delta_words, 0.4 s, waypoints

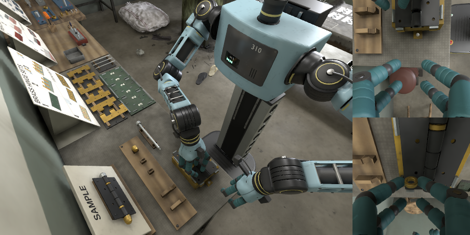R 72 652 287, 18 94 -28, 79 3 62, 16, tips 19 -16 131, 19 16 131, -19 15 131, -19 -15 131. L 182 633 200, -31 94 14, 78 17 61, 28, tips 18 22 131, 19 -22 131, -19 -22 131, -19 22 131. Base. Camera 1565, 1 79 62, 100 -1 0

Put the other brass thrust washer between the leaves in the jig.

R right 43 down 6 near 2 tipaway 1 tipright 1 close 15t500502499i500496498m500500500r500500500 L right 0 open 1t500501500i500500499m500500500r500500500 B500500500
